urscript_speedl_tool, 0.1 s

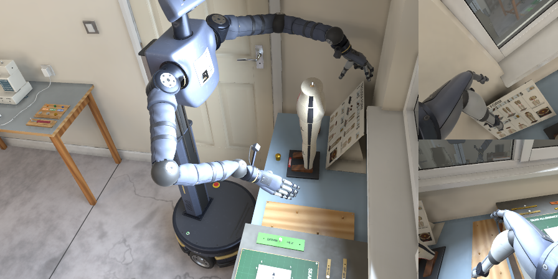R 121 1184 984, 43 76 48, 75 0 -67, 96, tips 15 -23 117, 21 117 118, 4 117 119, -13 117 115, -28 114 95. L 500 1008 1387, -1 100 3, -96 -1 27, 96, tips 15 13 123, 24 -105 125, 7 -106 125, -10 -40 66, -22 -39 60. Base. Camera 1477, -10 68 73, 99 15 0

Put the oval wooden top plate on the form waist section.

speedl(in_tool([0.000, 0.000, 0.000, 0.00, 0.00, 0.00]), a=5) # right
rq_move(0) # right
set_thumb([0.000, 0.000, 0.000]) # right
set_index([0.000, 0.000, 0.000]) # right
set_middle([0.000, 0.000, 0.000]) # right
set_ring([0.000, 0.000, 0.000]) # right
set_little([0.000, 0.000, 0.000]) # right
speedl(in_tool([-0.148, -0.037, 0.219, 0.00, 0.00, 0.00]), a=5) # left
rq_move(0) # left
set_thumb([0.000, 0.000, 0.000]) # left
set_index([0.000, 0.000, 0.000]) # left
set_middle([0.000, 0.000, 0.000]) # left
set_ring([0.000, 0.000, 0.000]) # left
set_little([0.000, 0.000, 0.000]) # left
set_base([0.000, 0.000, 0.00])
